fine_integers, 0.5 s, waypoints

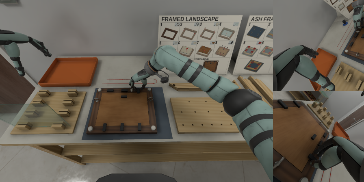R 532 -8 892, 0 0 -100, 0 100 0, 20, tips 12 23 105, 18 56 105, 3 56 105. L 460 317 1102, 0 0 -100, -95 30 0, 81, tips 13 10 103, 18 -89 104, 3 -89 105. Base. Head 0 41. Camera 162 1 1328, 63 0 -78, 0 -100 0
53201,-810,89162,-31,31390,-19,1990,1229,2319,10462,1753,5553,10526,304,5583,10540,45992,31681,110194,-18625,25298,-60,8060,1269,1028,10333,1779,-8899,10427,343,-8948,10526,0,0,0,8,7217

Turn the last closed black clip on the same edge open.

53176,-849,88254,-172,31379,-85,1217,1229,2919,10462,1753,5053,10526,304,5083,10540,45951,31657,110212,-18617,25292,-43,8060,1267,1026,10333,1784,-8898,10428,343,-8947,10526,1,15,1,11,7218
